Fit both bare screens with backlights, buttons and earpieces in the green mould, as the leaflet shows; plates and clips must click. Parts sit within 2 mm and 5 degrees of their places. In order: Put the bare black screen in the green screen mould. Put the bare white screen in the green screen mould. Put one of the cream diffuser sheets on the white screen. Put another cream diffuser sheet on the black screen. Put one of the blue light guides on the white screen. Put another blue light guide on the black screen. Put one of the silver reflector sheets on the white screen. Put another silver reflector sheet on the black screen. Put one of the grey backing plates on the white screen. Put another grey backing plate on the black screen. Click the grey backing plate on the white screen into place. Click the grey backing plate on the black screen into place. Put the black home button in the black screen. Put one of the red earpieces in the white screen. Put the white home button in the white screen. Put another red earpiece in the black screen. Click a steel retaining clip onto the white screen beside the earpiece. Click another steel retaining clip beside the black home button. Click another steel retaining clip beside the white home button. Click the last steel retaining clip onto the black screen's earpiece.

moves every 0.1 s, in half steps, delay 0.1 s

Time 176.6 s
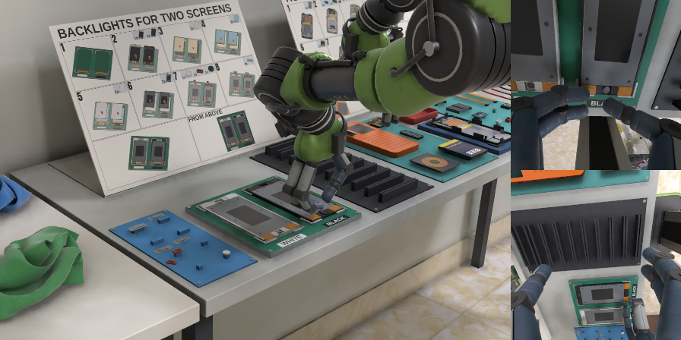C524 R555611572500600500568500427115t500434646i512565647m488565647e646551524 L532636524506600505573492568015t500516630i512485630m488485631e563550445

L382498432
L381500430
L383500429500502500500
L383500429
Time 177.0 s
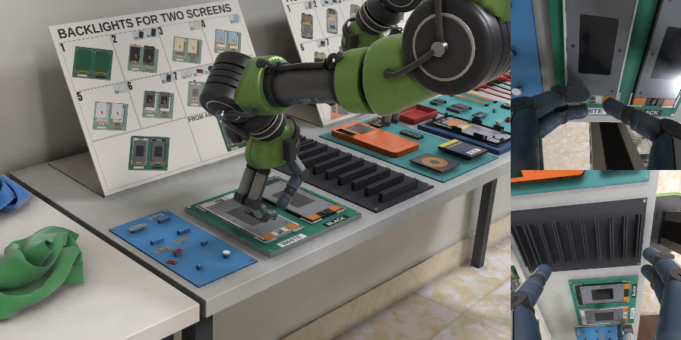C524 R555611572500600500568500427115t500434646i512565647m488565647e646551524 L512635513506600506572491568015t500517630i512484630m488485631e560551451

L383500429
L387500430
L392502436
L417512451
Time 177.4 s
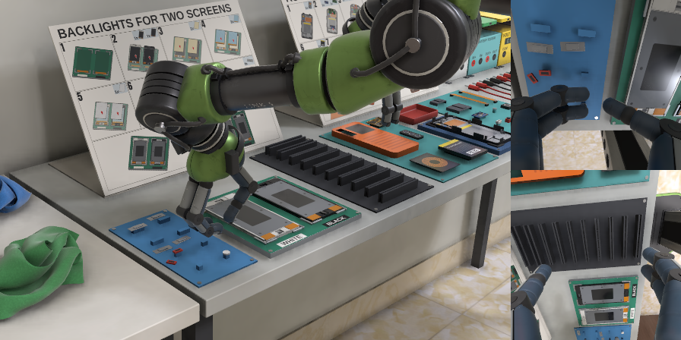C524 R555611572500600500568500427115t500434646i512565647m488565647e646551524 L492636501507600507573490568015t500517630i512484630m488485631e549551456

L445522467
L475520482
L490510493
hold
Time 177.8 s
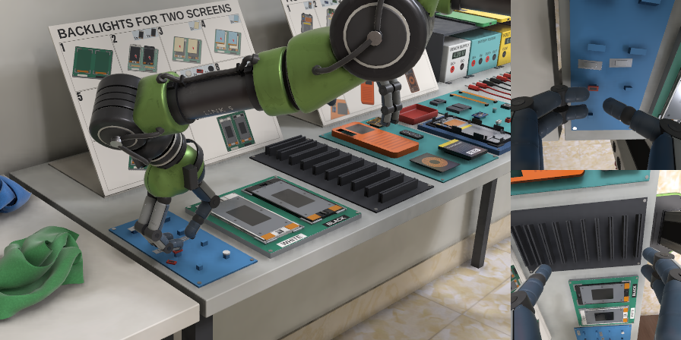C524 R555611572500600500568500427115t500434646i512565647m488565647e646551524 L483639496507600506573491568015t500517630i512484630m488485631e542550457

hold
hold
L519484509t500499500
L539474521i500501500m500501500
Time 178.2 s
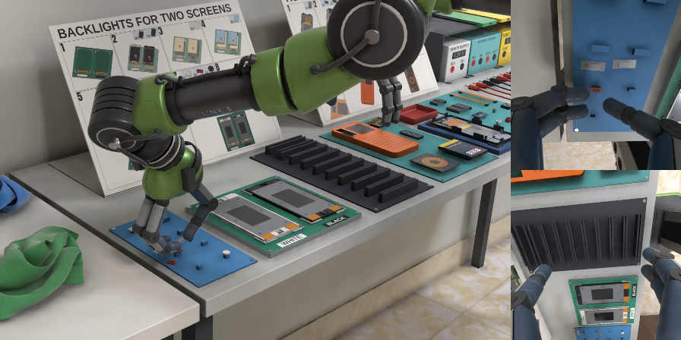C524 R555611572500600500568500427115t500434646i512565647m488565647e646551524 L483639496506600506573491568015t500517630i512484630m488485631e542550457

L572474540
L597484552
L616494561
L620498566
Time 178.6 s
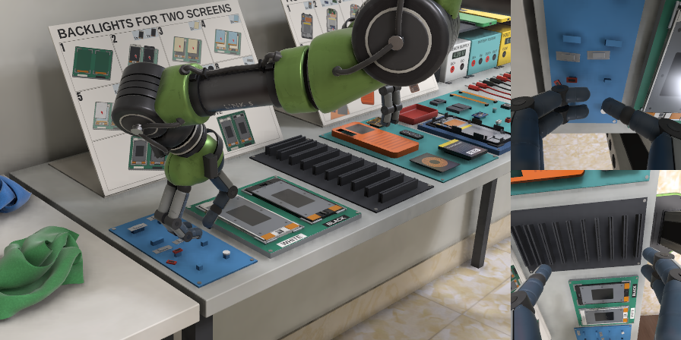C524 R555611572500600500568500427115t500434646i512565647m488565647e646551524 L495635503506600505573492568013t500516630i512485630m488485631e554551454

L620500566
L620500566500500500500
L620500566
L620498566
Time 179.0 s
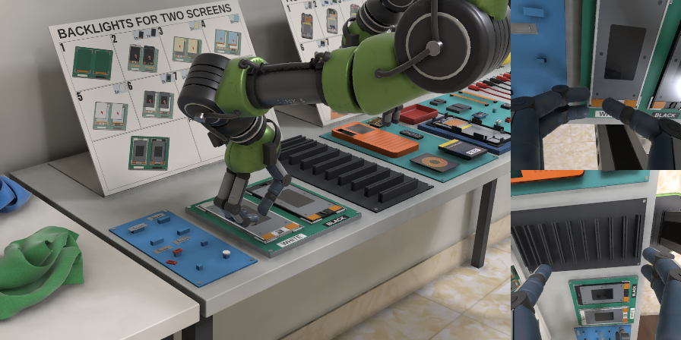C524 R555611572500600500568500427115t500434646i512565647m488565647e646551524 L515635514506600504573493568013t500516630i512485630m488486631e563551448

L618500566501498501500
L612502560
L587512547
L558522531
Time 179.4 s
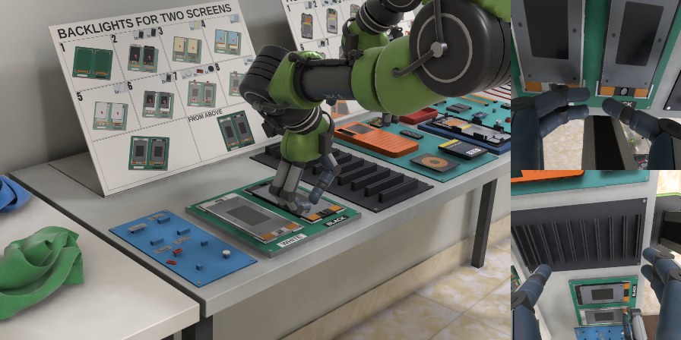C524 R555611572500600500568500427115t500434646i512565647m488565647e646551524 L534636525504600504573494568013t500516630i512485630m488486631e563550443

L531520515
L511512506
hold
hold
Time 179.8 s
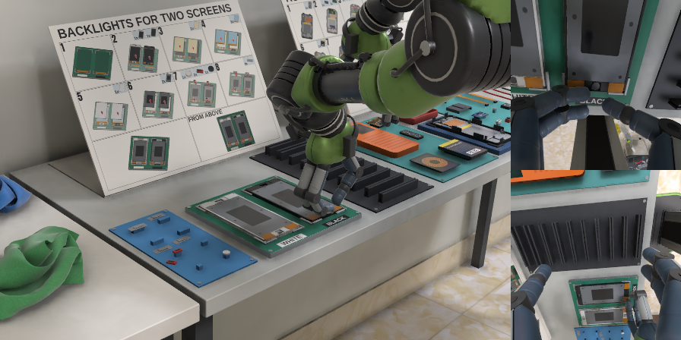C524 R555611572500600500568500427115t500434646i512565647m488565647e646551524 L540639528505600504573494568013t500516630i512485630m488486631e562550443

L501498499
hold
L501502499
L501508499500502500500
L501512499
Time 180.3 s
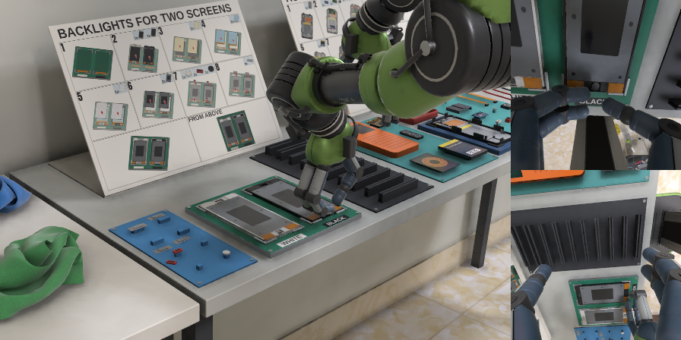C524 R555611572500600500568500427115t500434646i512565647m488565647e646551524 L540639528505600505573493568013t500516630i512485630m488486631e562550444

L501510499
L503506500
L504502502
L506500503
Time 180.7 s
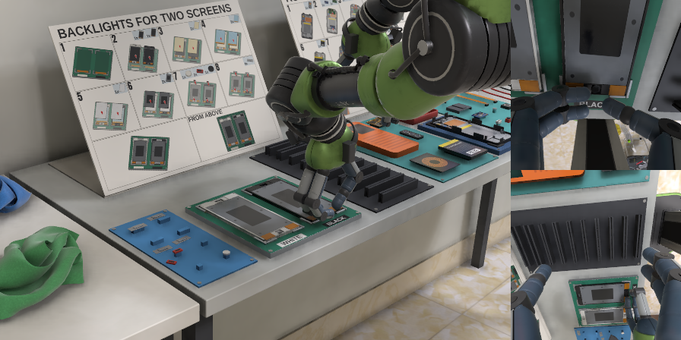C524 R555611572500600500568500427115t500434646i512565647m488565647e646551524 L540641528505600505573493568013t500516630i512485630m488486631e562551444

L507500505
hold
L506498503
hold
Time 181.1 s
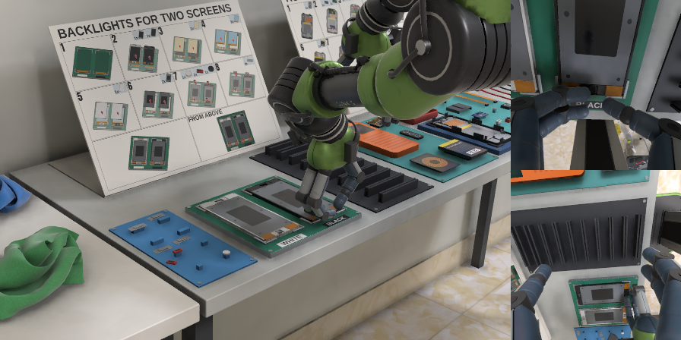C524 R555611572500600500568500427115t500434646i512565647m488565647e646551524 L541641529505600505573493568013t500516630i512485630m488486631e561551445

hold
L501496499
L501490499
L492480494t500501500i500499500m500499500
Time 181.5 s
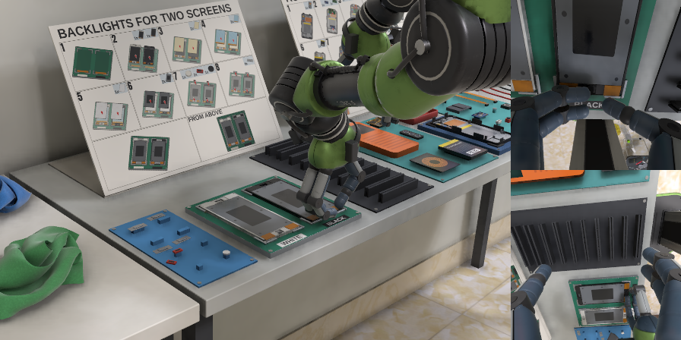C524 R555611572500600500568500427115t500434646i512565647m488565647e646551524 L541640529505600505573493568013t500516630i512485630m488486631e562551444

L475468485501500499500
L449468468
L417478451
L396490438
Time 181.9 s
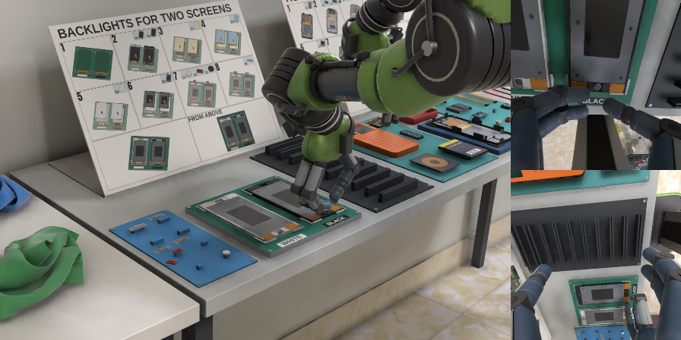C524 R555611572500600500568500427115t500434646i512565647m488565647e646551524 L535636526506600505573492568015t500516630i512485630m488485631e563550444

L382498432
L378500430
L377500431500500500500
L378500430
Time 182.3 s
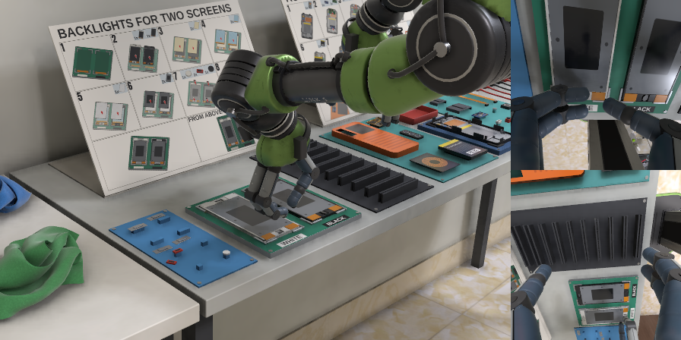C524 R555611572500600500568500427115t500434646i512565647m488565647e646551524 L516635515506600506573491568015t500517630i512484630m488485631e561551449

L378500430
L380500429
L382500432
L399508441
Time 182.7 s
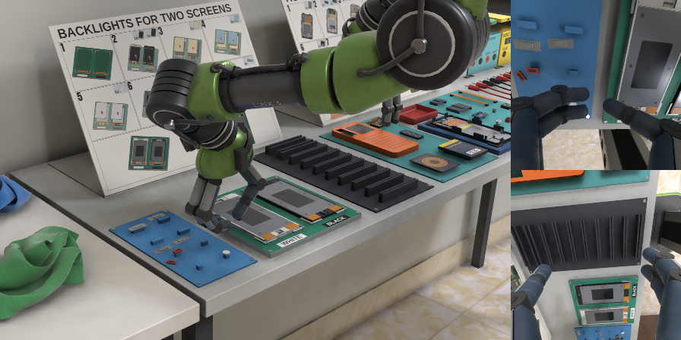C524 R555611572500600500568500427115t500434646i512565647m488565647e646551524 L495635503507600507573491568015t500517630i512484630m488485631e551551455

L427518459
L459522476
L482516489
L496506496500500500500
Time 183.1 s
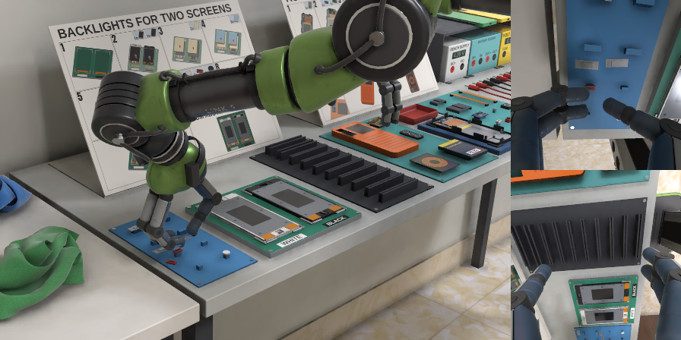C524 R555611572500600500568500427115t500434646i512565647m488565647e646551524 L483638496507600506573491568015t500517630i512484630m488485631e542549457

hold
hold
hold
L518486508t500499500
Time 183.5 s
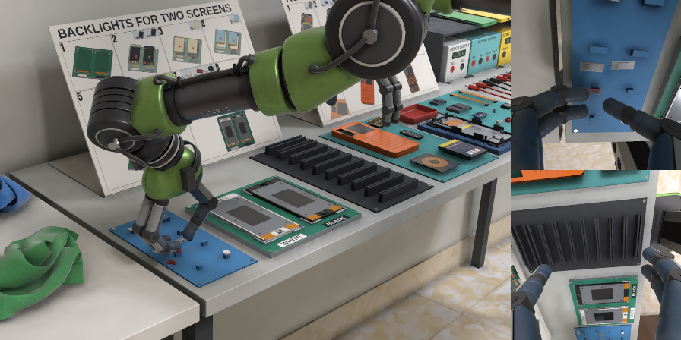C524 R555611572500600500568500427115t500434646i512565647m488565647e646551524 L483639496507600507573491568015t500517630i512484630m488485631e541549457

L540474520i500501500m500501500
L573474538499500501500
L600484552
L616494561
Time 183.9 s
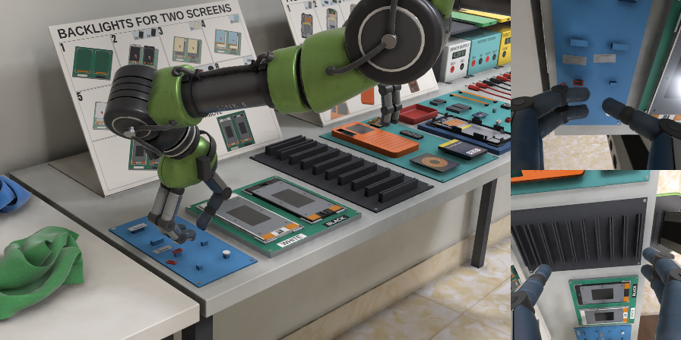C524 R555611572500600500568500427115t500434646i512565647m488565647e646551524 L492635502506600506573492568013t500516630i512485630m488485631e551551455

L622498564
L622500564500500500500
L622500564
L622500564500500500500
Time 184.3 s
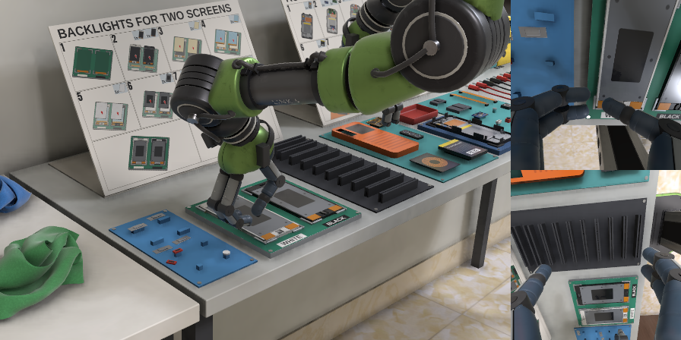C524 R555611572500600500568500427115t500434646i512565647m488565647e646551524 L513635513506600504573493568013t500516630i512485630m488486631e561551449

L622500564501500501500
L618502563501500501500
L611504558
L586514546
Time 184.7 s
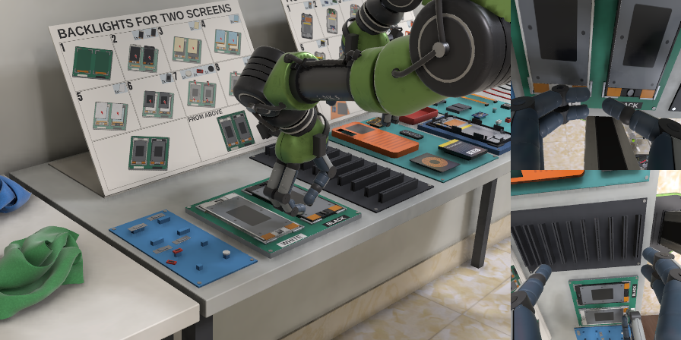C524 R555611572500600500568500427115t500434646i512565647m488565647e646551524 L532636524504600504573494568013t500516630i512485630m488486631e564550443

L558526531501500499500
L529530514
L511524506
hold
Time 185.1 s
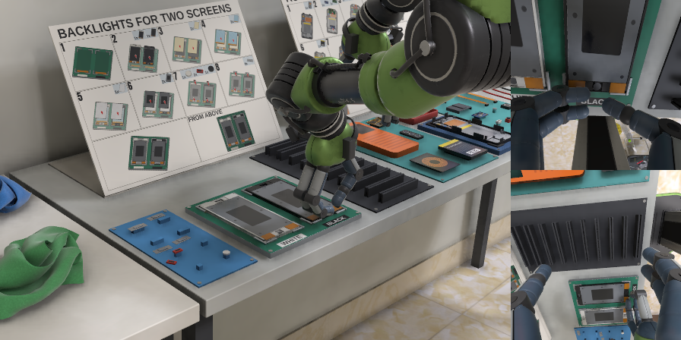C524 R555611572500600500568500427115t500434646i512565647m488565647e646551524 L540640528505600504573494568013t500516630i512485630m488486631e562550444

hold
L501500499
hold
hold
L501502501496500504500
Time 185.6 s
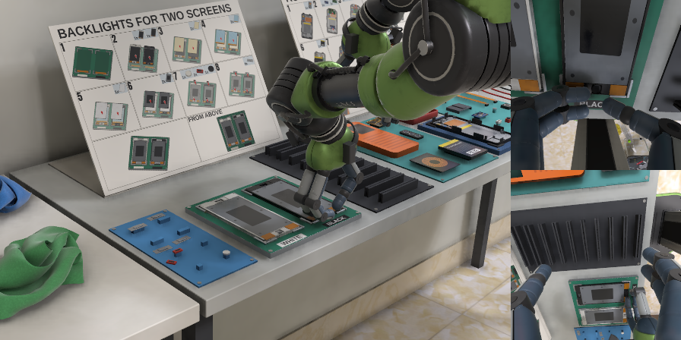C524 R555611572500600500568500427115t500434646i512565647m488565647e646551524 L540641528505600504573493568013t500516630i512485630m488486631e562550444

L503504503494500508500
L503504503
L504502502
L504500502499500501500
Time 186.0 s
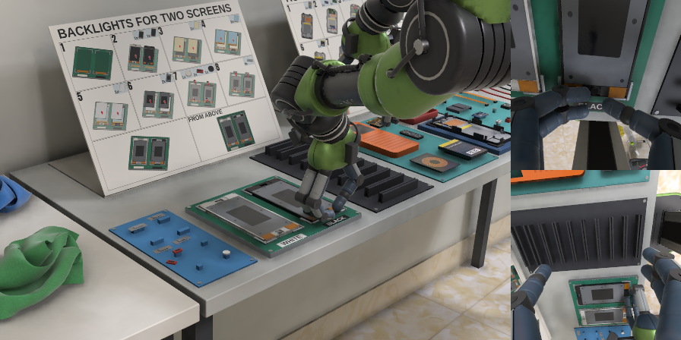C524 R555611572500600500568500427115t500434646i512565647m488565647e646551524 L540641528501600502573498568013t500515630i512485630m488486631e561551445

L506500503
hold
L504500502
L506500500
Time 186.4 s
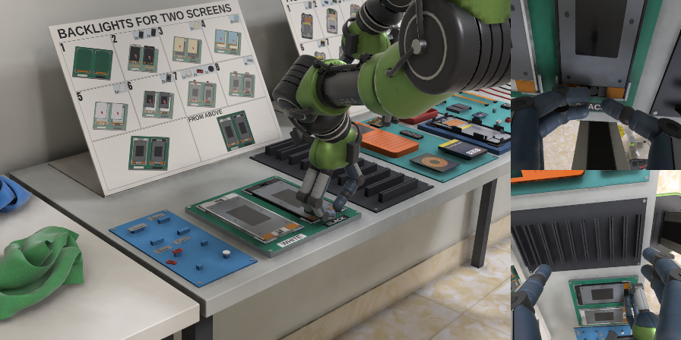C524 R555611572500600500568500427115t500434646i512565647m488565647e646551524 L540641529501600501573498568012t500515629i512485630m488486631e561551445

L506500500
Lt500502501
L503498500
L500492497
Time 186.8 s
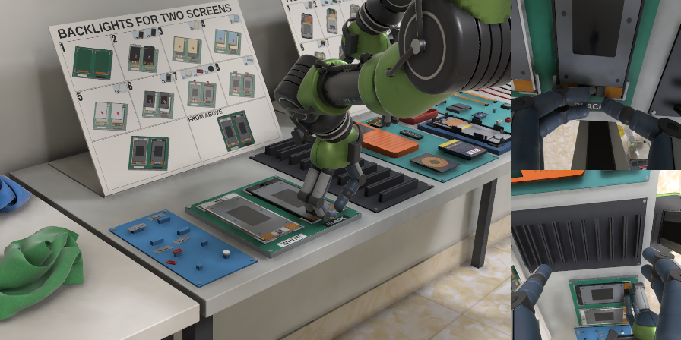C524 R555611572500600500568500427115t500434646i512565647m488565647e646551524 L541641529501600501573498568013t500515629i512485630m488486631e561551445

L499484496
L499484496
Lt500499500
hold
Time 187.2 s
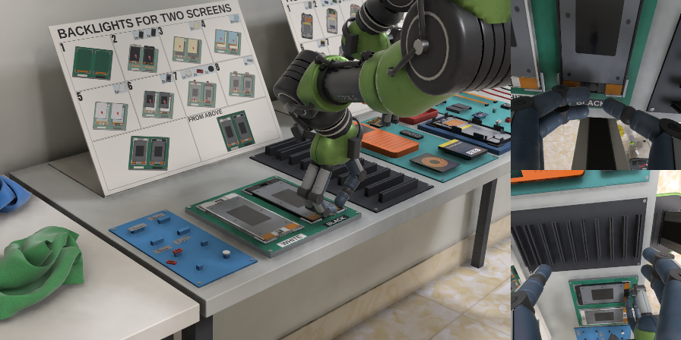C524 R555611572500600500568500427115t500434646i512565647m488565647e646551524 L541639528501600501573498568014t500516630i512485630m488486631e561551444

hold
L483484491t500501500i500499501m500499500
L461470479501500499500
L429470459i500499500
L405484444503500497500
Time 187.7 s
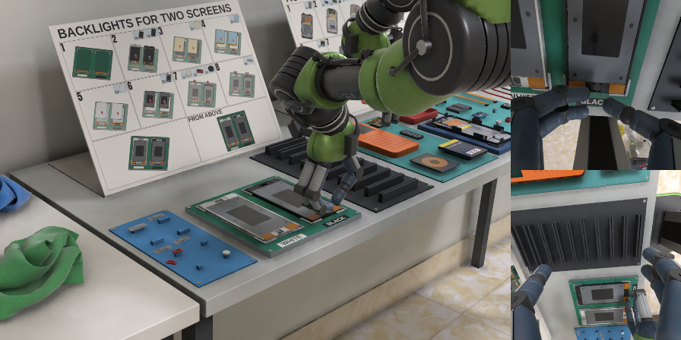C524 R555611572500600500568500427115t500434646i512565647m488565647e646551524 L537636527502600502573498568015t500516630i512485631m488485631e563550443

L389496433
L381498433503500497500
L380500431
L378500430501500499500
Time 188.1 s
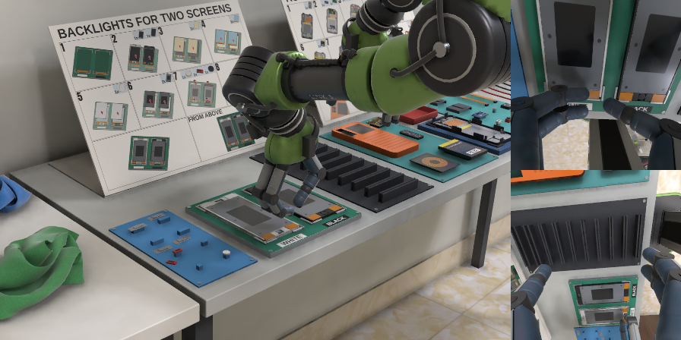C524 R555611572500600500568500427115t500434646i512565647m488565647e646551524 L518635516504600504573494568015t500517630i512484631m488485631e562551448

L378500430501500499500
L378498430
L381500430500500497500
L389502436
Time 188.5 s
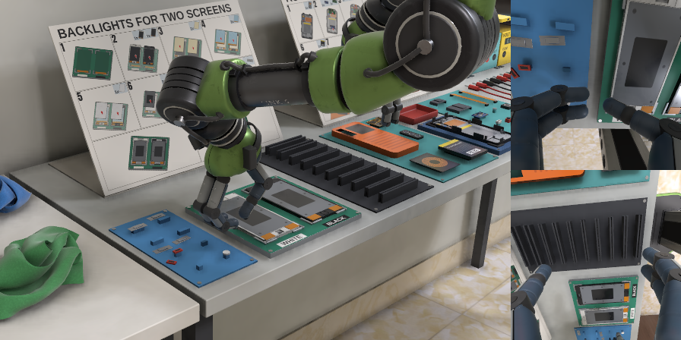C524 R555611572500600500568500427115t500434646i512565647m488565647e646551524 L497635505505600506573492568015t500517630i512484631m488485631e553551454

L413514450
L442522467500500500500
L472520482
hold
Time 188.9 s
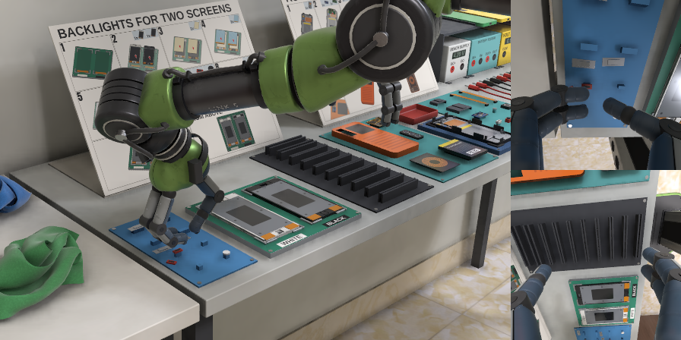C524 R555611572500600500568500427115t500434646i512565647m488565647e646551524 L483638497507600506573491568015t500517630i512484631m488485631e542550457

hold
hold
hold
hold
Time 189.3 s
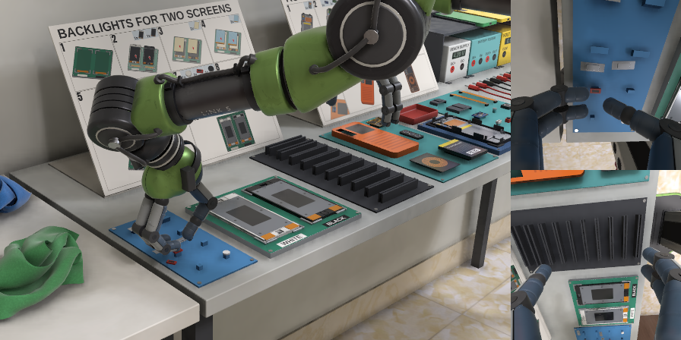C524 R555611572500600500568500427115t500434646i512565647m488565647e646551524 L483639496506600506573491568015t500517630i512484631m488485631e542549457

L501508499
L502516496500502500500
L502520496
L501516499
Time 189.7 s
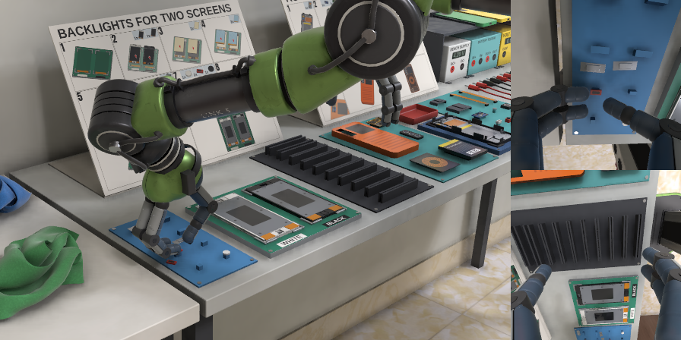C524 R555611572500600500568500427115t500434646i512565647m488565647e646551524 L482641496506600506573491567015t500517630i512484631m488485631e540549458

L501510499
L503506500
hold
hold
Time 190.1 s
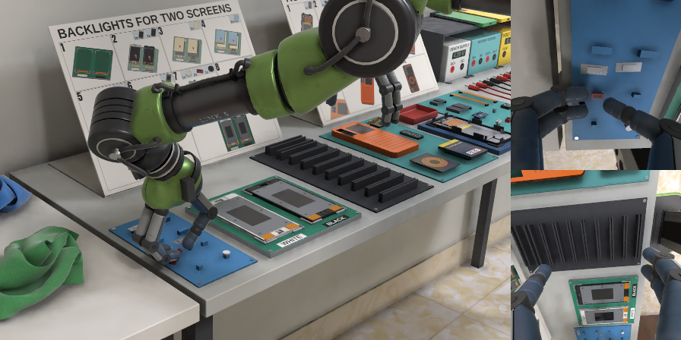C524 R555611572500600500568500427115t500434646i512565647m488565647e646551524 L483643496506600506573491567015t500517630i512484631m488485631e540549458

hold
Lt500494499i500505500m500505500
hold
Lt500495500i500505500m500505500
Lt500495500i500505500m500505500
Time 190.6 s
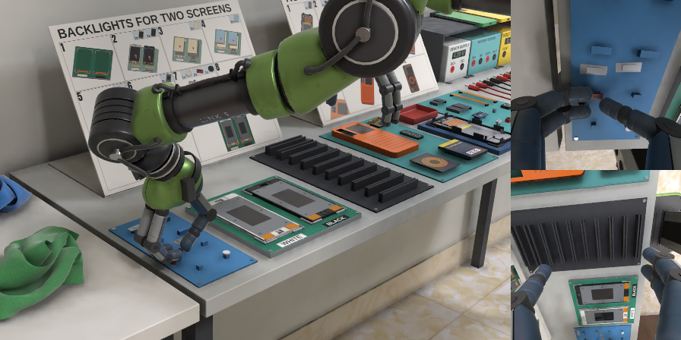C524 R555611572500600500568500427115t500434646i512565647m488565647e646551524 L483643496506600506573491567005t500511629i512489631m488489631e540549458

Lt500495500i500505500m500505500
Lt500500499i500500499m500505500
Lt500498498i500502498m500500499
Lt500496497i500504497m500500498
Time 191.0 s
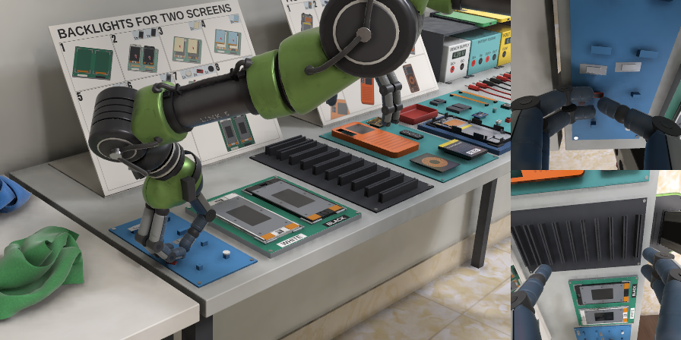C524 R555611572500600500568500427115t500434646i512565647m488565647e646551524 L483643496506600506573491567002t500511630i512489631m488494631e540549458

L500496500
L500488500
L504476504
L507460513
